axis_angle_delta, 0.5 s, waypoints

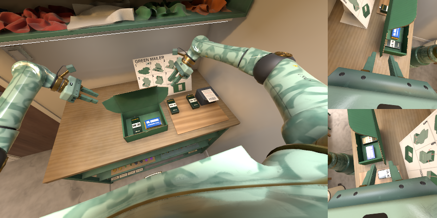R 550 -210 1111, -1 60 -80, 100 -1 -2, 36. L 549 195 1110, -1 -61 -79, -100 -1 1, 36. Base. Camera 97 -22 1514, 57 -18 -80, -30 -95 0

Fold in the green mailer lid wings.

right position: 0.3 3.7 -4.8; rotation: -0.04 -0.84 0.54 2.1
left position: -0.3 -3.3 -4.7; rotation: -0.01 -0.85 0.52 1.7
base: 0.0 0.0 0.0
